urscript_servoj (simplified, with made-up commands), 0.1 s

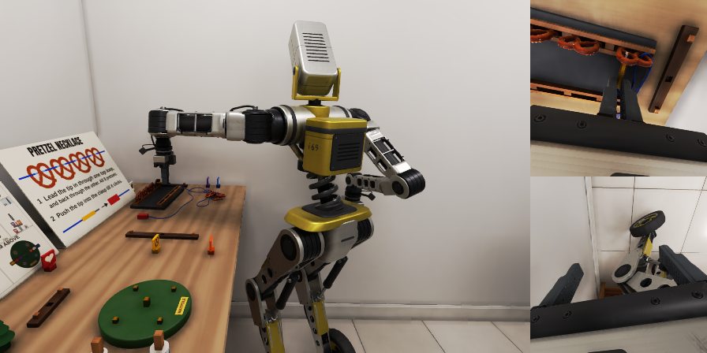R joints -58 0 19 136 15 -80 94, 80 -302 661, 0 -2 -100, -96 30 0, 110. L joints 89 51 -104 69 95 -76 -108, 525 378 832, 0 0 -100, 82 -58 0, 7. Torso joints 360. Base. Camera -709 678 1208, 80 -53 -27, -54 -84 4
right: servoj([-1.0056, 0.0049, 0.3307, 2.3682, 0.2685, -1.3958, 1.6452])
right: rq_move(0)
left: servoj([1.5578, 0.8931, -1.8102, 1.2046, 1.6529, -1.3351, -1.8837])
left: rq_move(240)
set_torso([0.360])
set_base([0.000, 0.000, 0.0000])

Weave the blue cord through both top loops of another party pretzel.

left: servoj([1.5480, 0.8723, -1.8003, 1.1308, 1.6614, -1.3404, -1.9369])
left: rq_move(255)
set_base([0.000, 0.000, -0.0004])
